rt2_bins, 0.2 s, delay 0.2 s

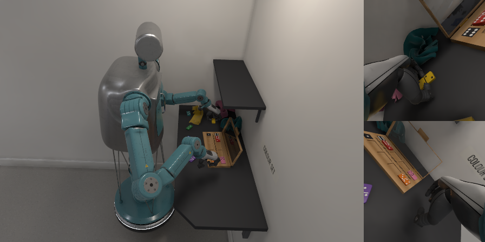R 402 -216 73, 0 0 -100, 97 25 0, 23, tips 16 21 106, 16 73 108, 6 44 74. L 481 265 -2, 0 0 -100, -100 6 0, 11, tips 17 -28 107, 18 -64 108, 6 -44 67. Base. Camera 262 -981 961, 0 79 -61, 100 2 3

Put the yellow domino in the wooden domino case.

0 128 128 128 128 128 128 194 128 128 128 128 128 128 128 128 128 128 128 134 128 128 128 255 128 128 128 128 128 128 128 128 128 128 128 128
